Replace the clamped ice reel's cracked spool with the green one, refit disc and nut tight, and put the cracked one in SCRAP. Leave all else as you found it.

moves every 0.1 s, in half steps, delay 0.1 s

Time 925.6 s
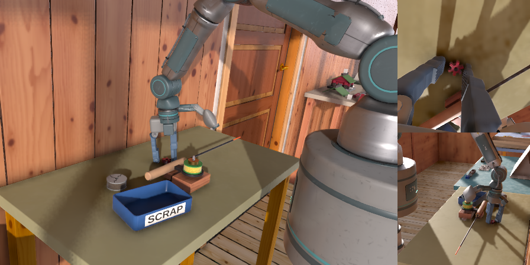C519 R491616505514599501599486504040e526475469

hold
hold
hold
hold
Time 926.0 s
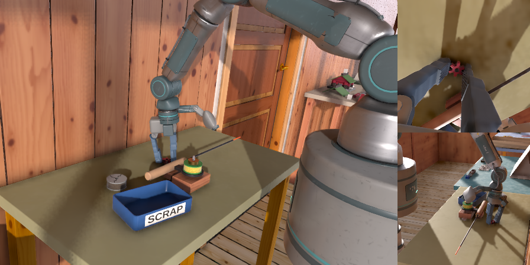C519 R490617505514599500599486503029e526476469

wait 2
R502480499
R502460499
R503430495502496499500
R508410491500490500500
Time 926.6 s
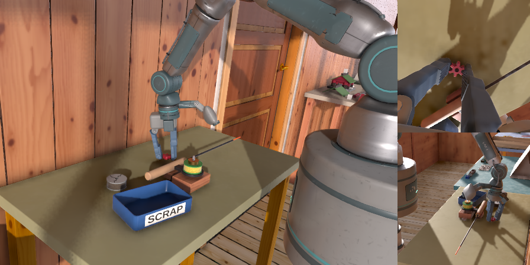C519 R491612505514599500599486504029e527473468

R514404477500470500500
R526416459500448500500
R535442443500428500500
R542466435499418498500
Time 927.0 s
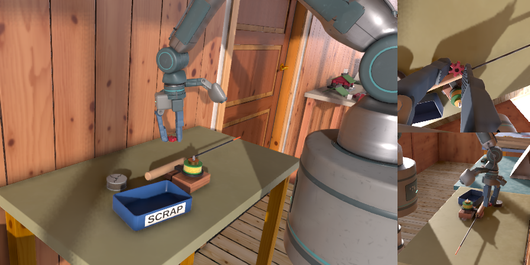C519 R494593498512599505594487533029e533455461

R543486434500414497500
R540494436500416500500
R539500438500420500500
R537502442500426500500
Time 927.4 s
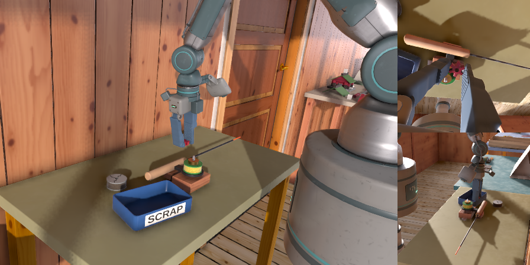C519 R503591484507599512555486583029e538444452

R527508455500444500500
R519510470497464500500
R511506485497482500500
hold
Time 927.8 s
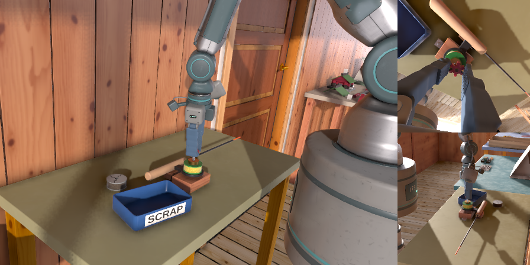C519 R508593476503599514522486597029e539441448

hold
hold
hold
R502498499
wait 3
R503500500501498502500
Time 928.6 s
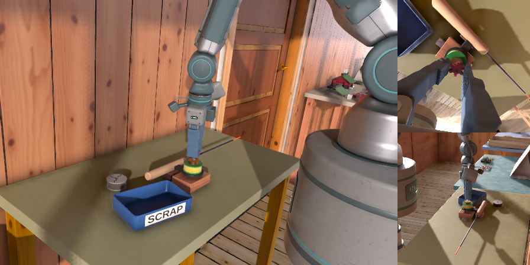C519 R509593475503599513520487597029e539441448

R503502500
R502506499
R502508499
R500506500
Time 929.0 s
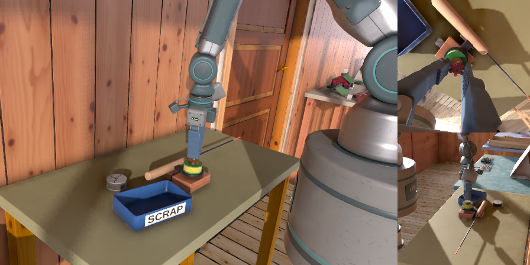C519 R509594476502599514519486597029e538441448

hold
hold
hold
R502502499
R503506497502506499500
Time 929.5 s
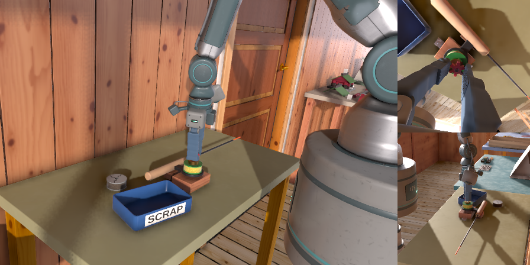C519 R509596476502599514519486597029e537442448

R506504498502530499500
R510500497500558500500
R512500492500584500500
R513500491500600500500
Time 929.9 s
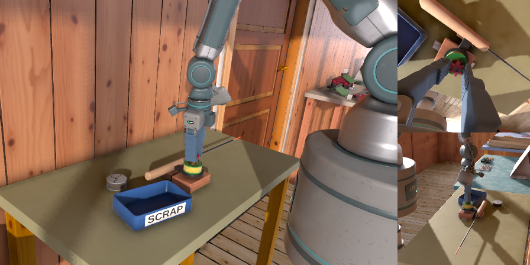C519 R510597475505599513540486590029e536443448

R511500488500606500500
R510500487500608500500
R507500486500608500500
R504500486500608500500
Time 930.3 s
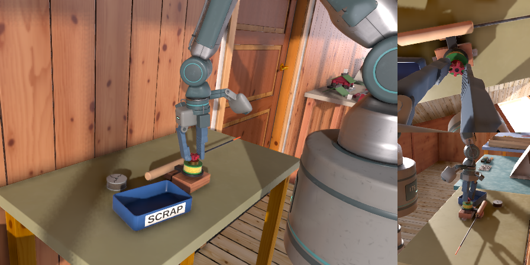C519 R512597473513599505592486536029e536445450

R501500486500608500500
R498498486500608500500
R495498485500608500500
R492498488500608500500
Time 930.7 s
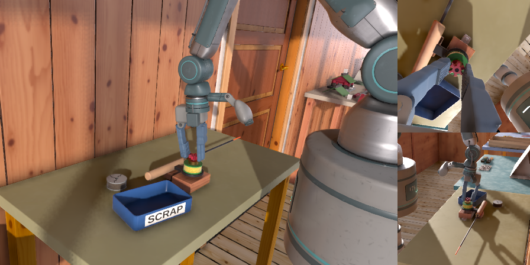C519 R511597470512599494590486458029e536445452

R492498491500608500500
R491498492502608499500
R489498496502608499500
R487498498500608500500
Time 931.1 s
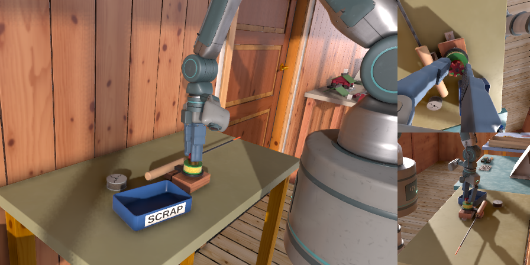C519 R509597468504599487531486406029e538445454

R490498501500608500500
R490498503500608500500
R491498505500608500500
R492498507500608500500
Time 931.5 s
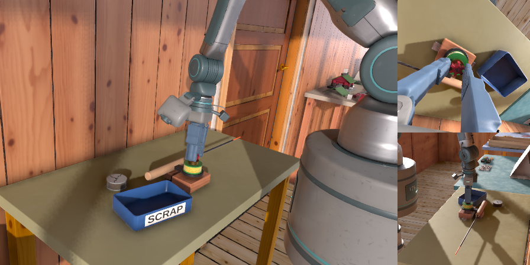C519 R506597468494599487462486409029e540444455

R495498510500608500500
R498498510500604500500
R501498510499594498500
R502498509499586498500
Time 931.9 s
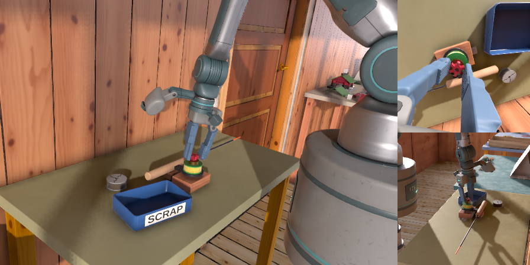C519 R504597471486599495407485465029e540443454

R504498507502576499500
R504498505502562499500
R505498503500554500500
R505498503500550500500
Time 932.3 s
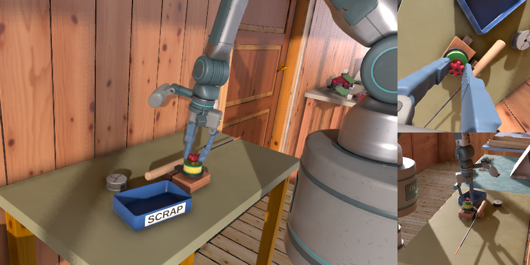C519 R504597473486599504406485530029e539442452

R505498503500548497500
R507498502500548497500
R508498503502552499500
R508498503502552499500
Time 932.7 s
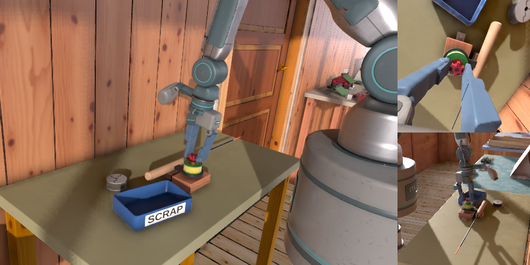C519 R505597474488599509423485562029e539442451

R507498502499550498500
R510498502499554498500
R510496502502562499500
R508496501502550499500
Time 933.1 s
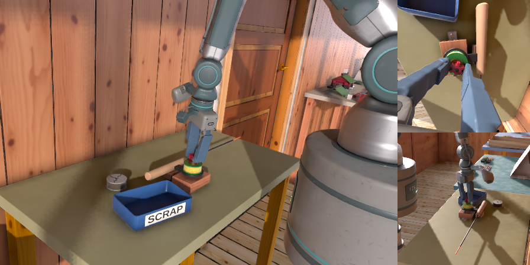C519 R506597475493599512453486587029e538443450

R506496500499524498500
hold
hold
R502496499500500500516
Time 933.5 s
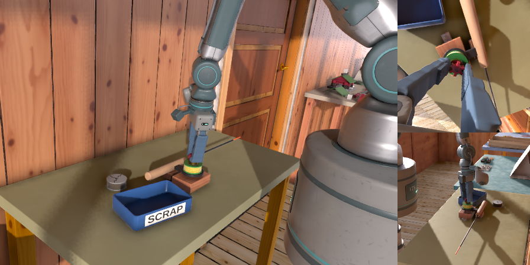C519 R507597476496599514474486596029e537443449

hold
hold
hold
hold
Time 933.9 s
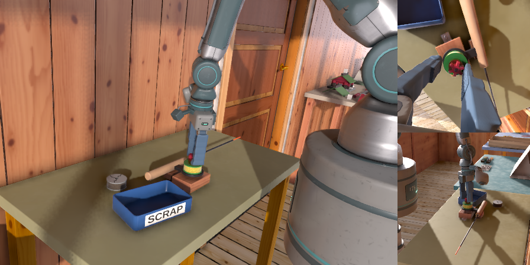C519 R507597476496599514474486596045e537443449

hold
R500498503499494498500
R497498508499486498500
R493498504500462500500
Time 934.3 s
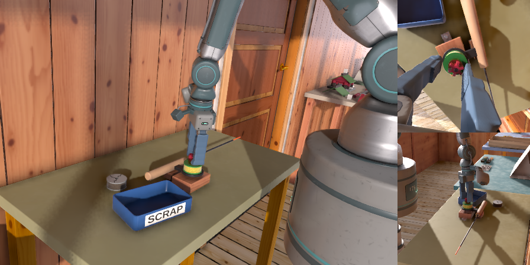C519 R506597476496599513471486595045e537443450

R489498496500440500500
R489496494500434500500
R491496492500438500500
R494496490498442501500
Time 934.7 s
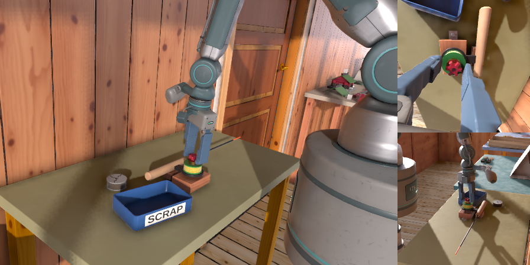C519 R504597476492599511439487578045e538443451

R495498488498444501500
R497498490500444503500
R497498490498442501500
R497496487500442500500
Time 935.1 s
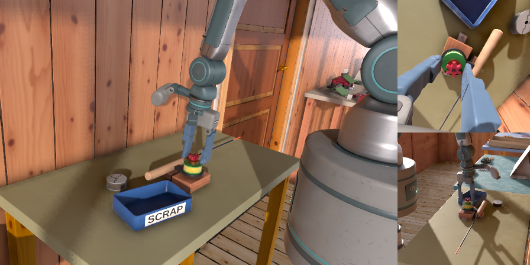C519 R503597474487599506410486541045e538443451

R497496487500442500500
R500496484498432501500
R501496483498416501500
R504496480498404501500
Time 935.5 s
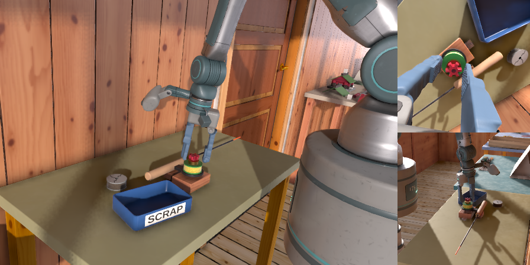C519 R502597471486599499401486493045e539443452

R509496479498396501500
R513496481498392501500
R518496484500390500500
R521498487500390500500
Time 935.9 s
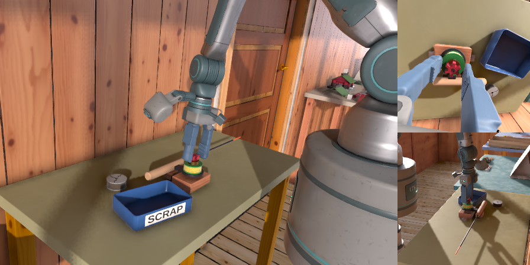C519 R504597467491599490436486425045e539444453

R522498492499390498500
R523498496499390498500
R524496500500390500500
R522496504500392500500
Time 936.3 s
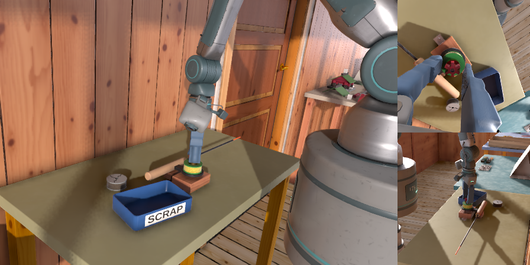C519 R509597466502599487514486402045e538444453

R521496509499392498500
R517498514499390498500
R514498517500390500500
R513498518500392500500
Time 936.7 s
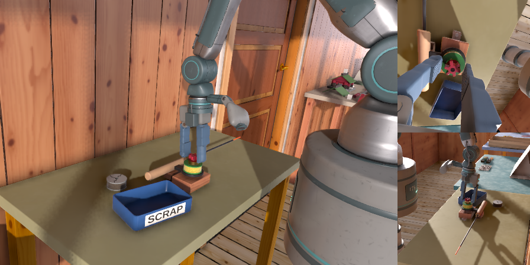C519 R513597468511599492582486445045e537445453

R509496519502392499500
R503496521502392499500
R497496521500392500500
R493498519500392500500
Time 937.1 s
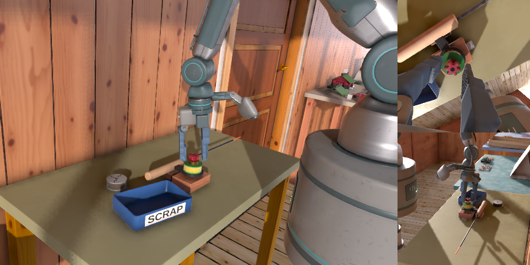C519 R514597473514599503596486524045e536445451

R489498518501392502500
R486496515501394502500
R485496510501400502500
R485496505500418500495
